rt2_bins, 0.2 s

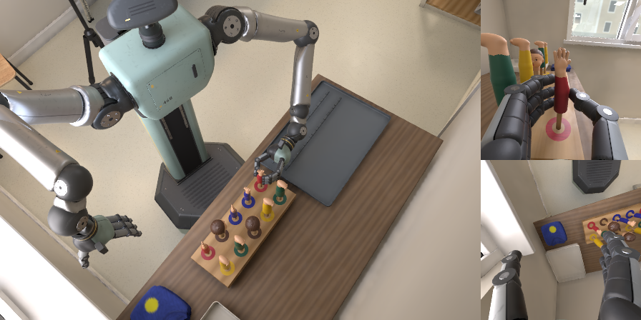R 431 -441 462, 0 0 -100, 0 100 0, 126, tips 0 -75 145, 23 74 147, 0 74 147, -23 74 147. L 434 75 129, 22 -97 1, -97 -22 -1, 19, tips 0 20 145, 23 -17 146, 0 -17 146, -23 -16 147. Base. Camera 882 -292 1454, -37 24 -90, 64 76 -6

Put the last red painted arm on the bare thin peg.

0 128 128 128 128 128 128 0 128 128 128 128 128 128 128 128 128 128 128 128 128 128 125 128 128 128 246 128 128 128 128 128 128 128 128 128 128 128 128 128 128 128
